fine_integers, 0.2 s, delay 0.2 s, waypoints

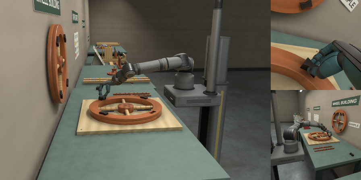R 619 236 69, 32 5 -95, 72 -66 21, 8, tips 12 26 104, 16 47 105, 3 48 106. Base. Camera 629 1592 463, -14 -96 -26, -99 14 1
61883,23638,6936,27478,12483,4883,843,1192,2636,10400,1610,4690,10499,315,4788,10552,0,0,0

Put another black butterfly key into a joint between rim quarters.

61727,23879,6719,27721,12638,3859,0,1298,4625,9687,1658,3297,9851,351,4041,10162,3,0,1
